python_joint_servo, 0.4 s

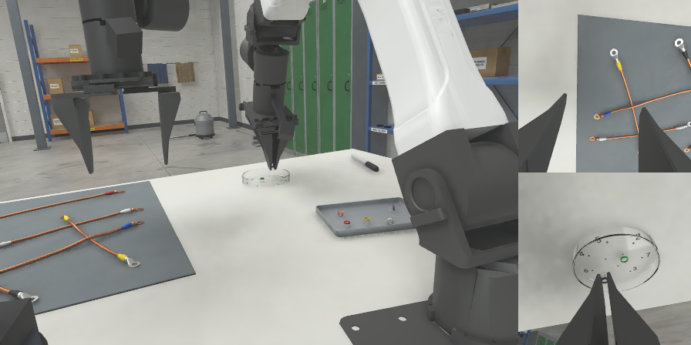R joints 6 30 87 43 90 1, 497 -252 885, 34 3 -94, -10 100 0, 7. L joints 52 34 62 84 89 57, 270 -35 964, -2 -1 -100, -8 100 -1, 75. Camera -141 -97 1042, 95 -19 -26, -21 -98 -6
right.servo_j([0.112, 0.516, 1.516, 0.757, 1.579, 0.012])
right.gripper.move(0.007)
left.servo_j([0.911, 0.597, 1.079, 1.470, 1.554, 0.989])
left.gripper.move(0.075)

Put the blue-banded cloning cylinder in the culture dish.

right.servo_j([0.118, 0.518, 1.561, 0.710, 1.580, 0.015])
right.gripper.move(0.000)
